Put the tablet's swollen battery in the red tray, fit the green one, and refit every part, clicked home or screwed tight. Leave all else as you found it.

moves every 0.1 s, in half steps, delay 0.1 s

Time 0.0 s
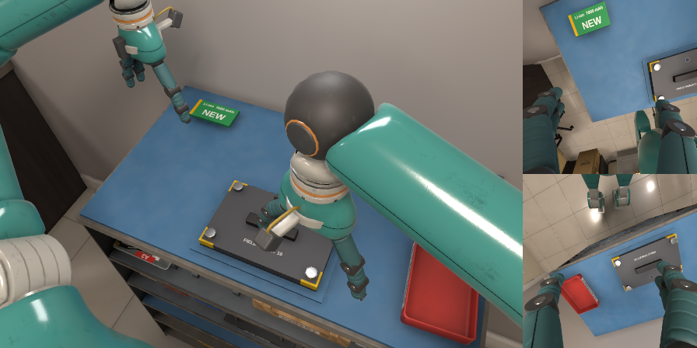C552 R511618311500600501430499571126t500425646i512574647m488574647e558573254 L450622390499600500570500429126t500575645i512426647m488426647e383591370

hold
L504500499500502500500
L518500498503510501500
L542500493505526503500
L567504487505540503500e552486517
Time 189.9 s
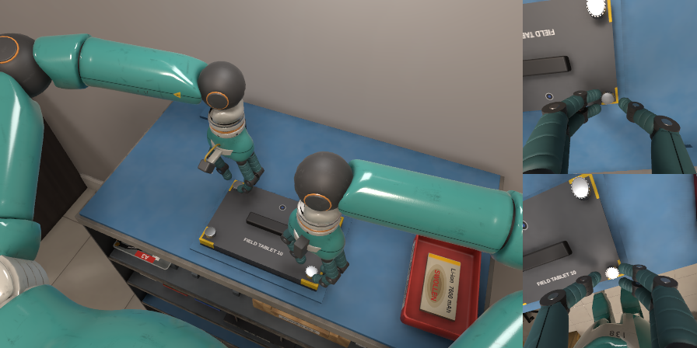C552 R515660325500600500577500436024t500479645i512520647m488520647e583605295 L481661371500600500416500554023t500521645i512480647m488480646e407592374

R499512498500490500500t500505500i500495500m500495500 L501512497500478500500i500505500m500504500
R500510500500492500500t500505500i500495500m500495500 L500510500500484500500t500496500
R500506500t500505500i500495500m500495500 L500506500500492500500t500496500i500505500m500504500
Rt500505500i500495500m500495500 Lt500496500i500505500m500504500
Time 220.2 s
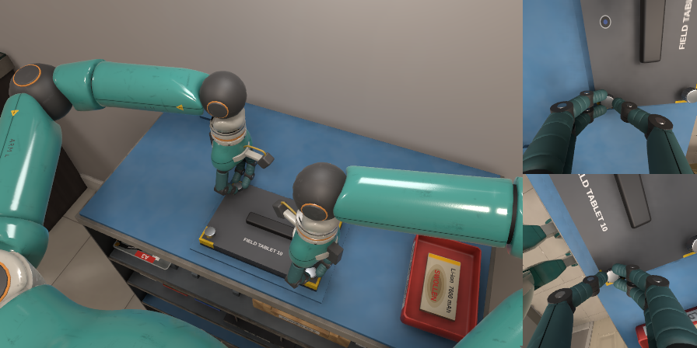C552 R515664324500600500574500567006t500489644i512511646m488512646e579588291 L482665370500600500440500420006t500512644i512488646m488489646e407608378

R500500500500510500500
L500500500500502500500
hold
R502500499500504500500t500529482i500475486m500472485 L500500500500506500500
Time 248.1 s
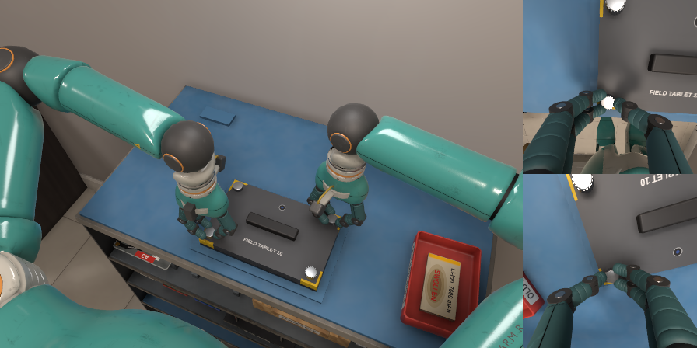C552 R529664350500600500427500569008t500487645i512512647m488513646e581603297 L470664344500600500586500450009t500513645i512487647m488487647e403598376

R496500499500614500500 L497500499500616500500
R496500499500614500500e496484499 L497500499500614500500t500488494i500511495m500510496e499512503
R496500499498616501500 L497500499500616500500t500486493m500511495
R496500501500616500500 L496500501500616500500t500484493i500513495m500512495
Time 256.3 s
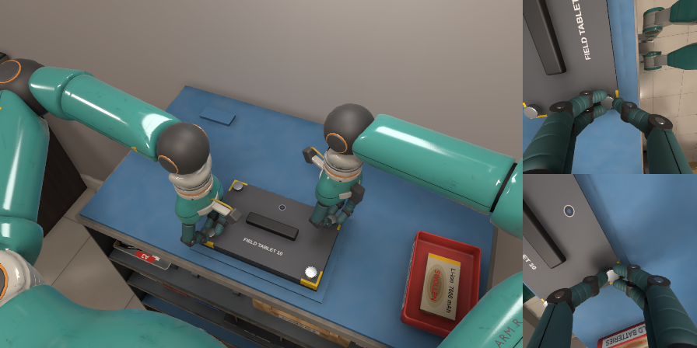C552 R528664350500600500577500564006t500489643i512513646m488511646e579596297 L469665343500600500440500420006t500512644i512488646m488489646e402605377

R499502503
hold
L501500502498506501500
L499500503498530501500
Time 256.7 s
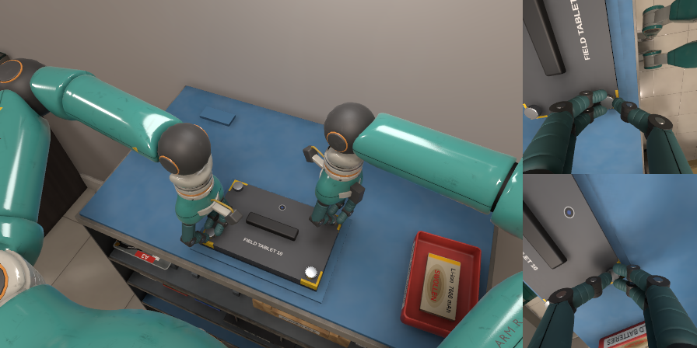C552 R527663350500600500577500564001t500494641i512512647m488512647e579596297 L469665343500600501439500421006t500512644i512488646m488489646e403605377

L499500503500552500500e497500499
L499500503500554500500
L499498503500546500500
L501500502500528500500
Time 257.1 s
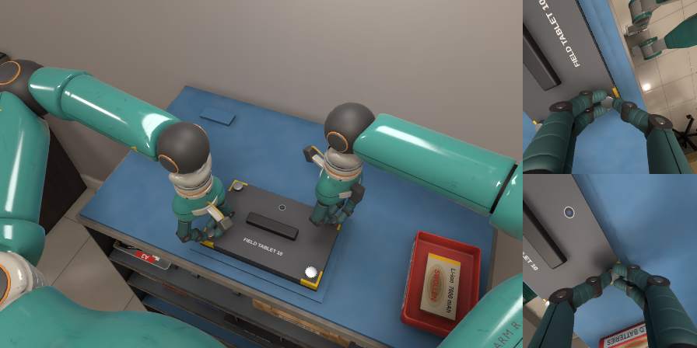C552 R527663350500600500577500564001t500494641i512513647m488512647e579597297 L469665344500600500418500442006t500512644i512487646m488490646e402606377

Li500528485m500520489
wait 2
R500502500t500512494i500486494m500486494 Lt500484492i500515494m500510495
R500500500t500501500i500499500m500499500 Lt500500501i500501500m500501500
Rt500498500i500502500m500502500 Lt500502500i500499500m500498500
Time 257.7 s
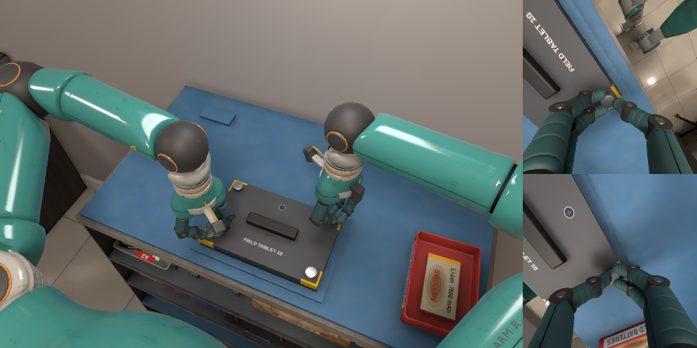C552 R527663350500600500577500564001t500494641i512513647m488512647e579597297 L469665344500600500412500452006t500512644i512486646m488491645e401606377

Rt500497500i500503500m500502500 Lt500502500i500498500m500497500
Rt500496500i500503499m500503499 L501500497t500503499i500497500m500496500
R500500500500494500500t500491502i500506499m500506499 L499494498t500498499i500501500m500501500
R502502499500466500500t500487504m500506499 L497474499t500508500i500493500m500490500
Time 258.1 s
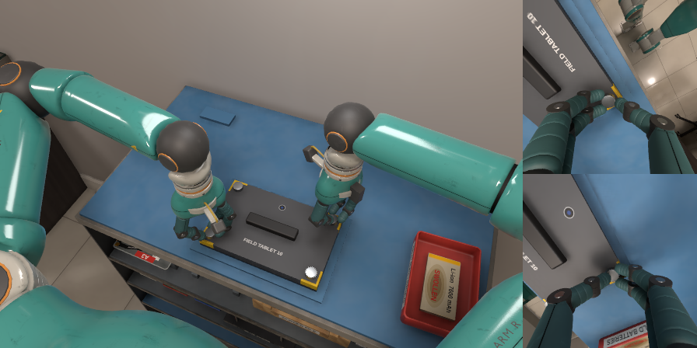C552 R527663350500600500577500564005t500493640i512515647m488515647e579597297 L469664344500600500412500453012t500515645i512484647m488488646e402606378

R502502499500438500500t500484505 L494454502500496500500t500517501i500485500m500479500
R502502499500426500500t500490503i500501500m500501500 L476444510500478500500t500525501i500477500m500472500
R502504499500428500500t500500502i500496501m500496501e501506502 L449442519500456500500t500527501i500473500m500472500
R500502500500456500500i500496500m500496500 L425440529500436500500t500519500
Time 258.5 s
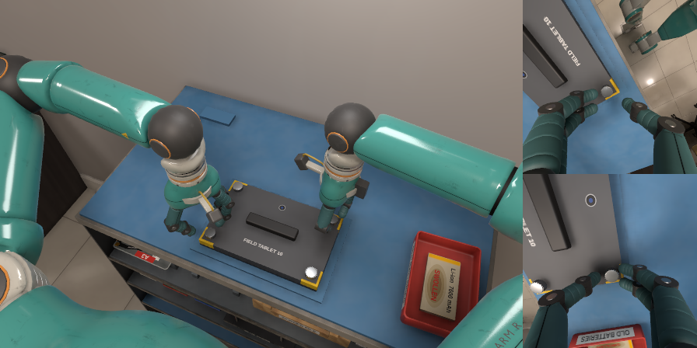C552 R528664350500600500547500589026t500477645i512520646m488521646e580600297 L467656345500600500416500446041t500530645i512472647m488471647e398602376

R499500498500486500500i500496500m500496500 L410442533500424500500e390470454
R499500498500498500500t500505500i500495500m500495500 L410446533500424500500m500496500e394476446
R500500500t500506500i500495500m500495500 L419452528498430501500e409484446
Rt500506500i500495500m500495500 L438464522498446501500
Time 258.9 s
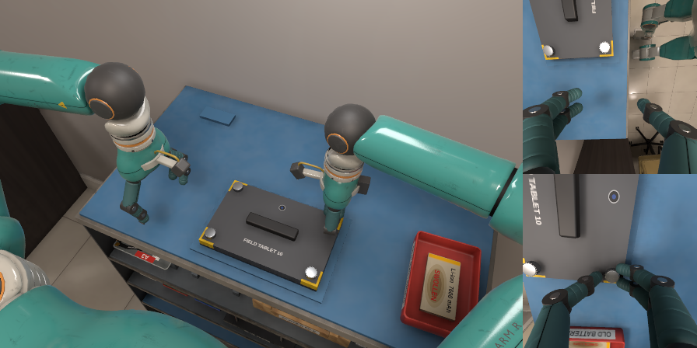C552 R528664350500600500528500596019t500481646i512517646m488517646e580599297 L451644351501600501449501414078t500548646i512453647m488453646e376596366

Rt500506500i500500499m500501500 L459474516501464502500
R500502500500502500500t500502499i500498499m500498499 L482486508501482502500
Rt500513493i500489495m500488495
Rt500525486i500478491m500477490
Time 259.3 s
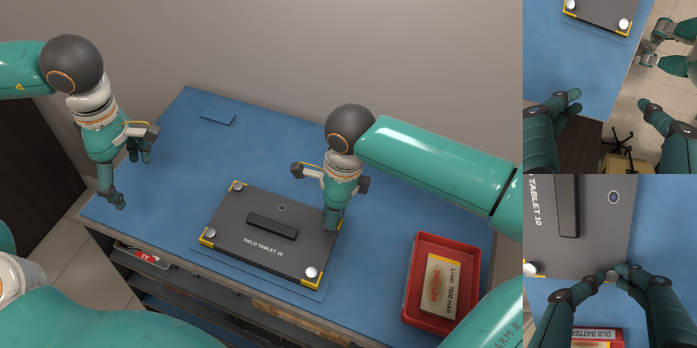C552 R528664350500600500529500596012t500486646i512515647m488515647e580599297 L439637355500600500483500401079t500549645i512452647m488452646e366595359

Rt500532479i500472486m500472486 L500502500
Ri500474487
R500500500500502500500i500476488
R500498500500514500500
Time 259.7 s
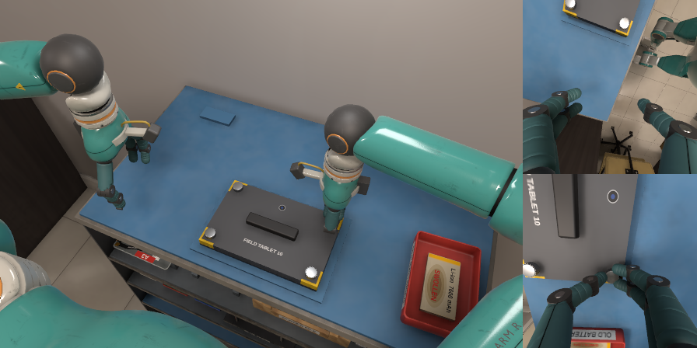C552 R528664350500600500529500596007t500488644i512511646m488512646e580600297 L439637355500600500483500401079t500549645i512452647m488452646e366595359

R500498500500528500500t500531481
R500500500500536500500
R500500500500538500500
R500498500498524501500
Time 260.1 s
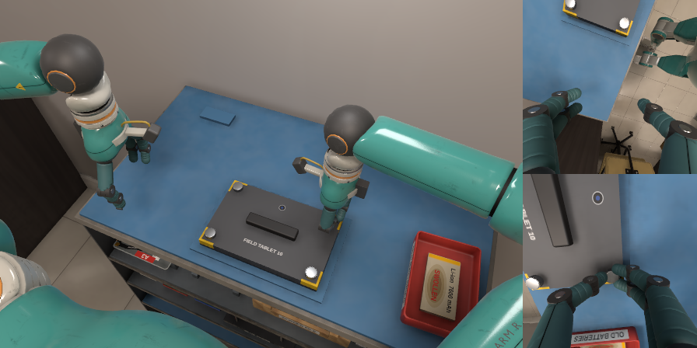C552 R528664350500600501549499587006t500488644i512511646m488512646e580599297 L439637355500600500483500401079t500549645i512452647m488452646e366595359

R500500500498510501500
hold
R500498500500500500500
R500500500500502500500
